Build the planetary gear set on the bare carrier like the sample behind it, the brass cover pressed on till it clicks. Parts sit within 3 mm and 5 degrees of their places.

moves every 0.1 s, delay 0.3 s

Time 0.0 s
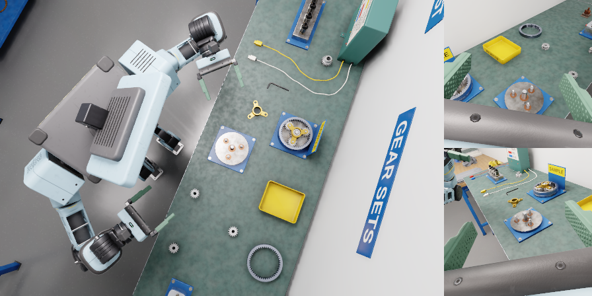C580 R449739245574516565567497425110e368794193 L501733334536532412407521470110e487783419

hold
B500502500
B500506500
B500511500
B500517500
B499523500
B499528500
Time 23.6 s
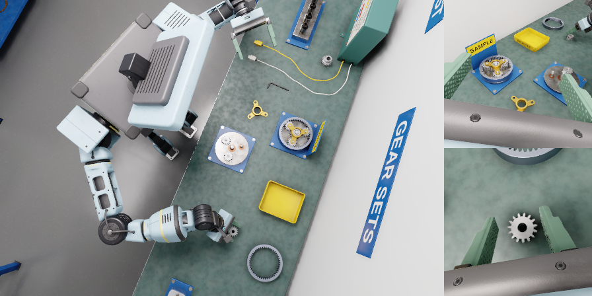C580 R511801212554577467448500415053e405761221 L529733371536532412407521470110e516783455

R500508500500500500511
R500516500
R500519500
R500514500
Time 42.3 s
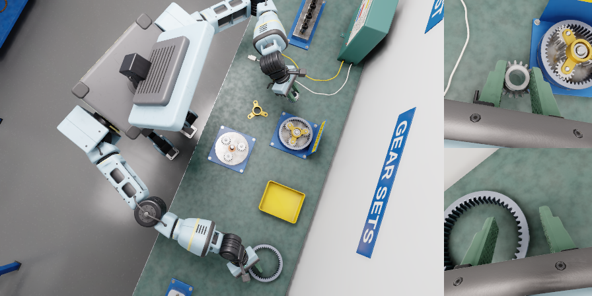C580 R529801172544567440419500441052e434762236 L571781348556577469451500413029e535756440

L461500466500519500500
L460501467500519500500
L460499467499519500500
L460500468499519500500e508500473
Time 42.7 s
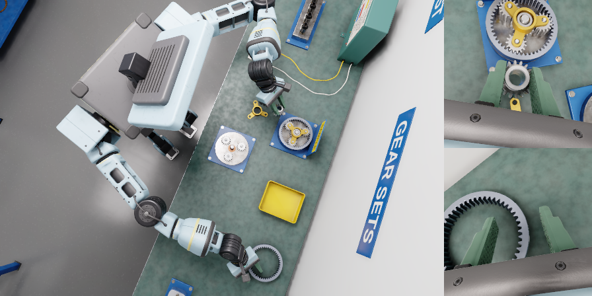C580 R529801172544567440419500441052e435761236 L557781335547577456431500427029e538756433

L460500469499519500500
L459500469499520501500
L459501469500519501500
L459502470500519500500
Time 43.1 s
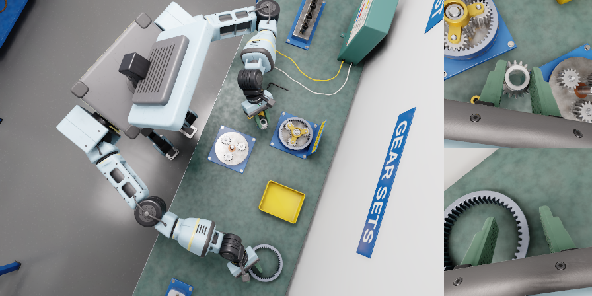C580 R529801172544567440419500441052e435762236 L537782319531577444412500452029e542758422

L459503471499519500500e503503467
L465505476499516500500e502503474
L476507484500511500500
L487507492500506500500
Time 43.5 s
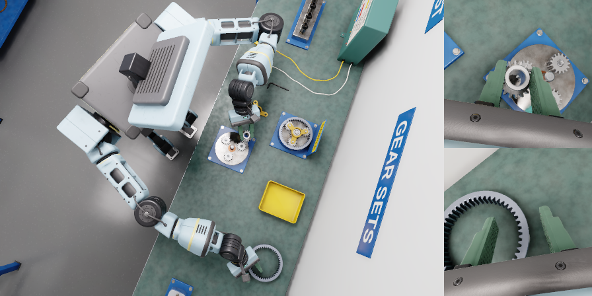C580 R529801172544567440419500441052e435762236 L522782307515577438403500476029e545760408

L495504498
hold
hold
hold
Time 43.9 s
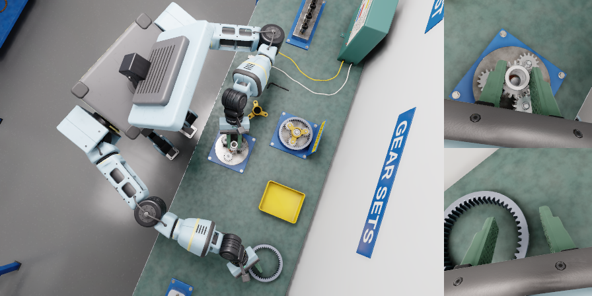C580 R529801172544567440419500441052e434762236 L509785298502577436400500497029e545761399

hold
L498504500500501500500
L496508501
L497512501
L499513501
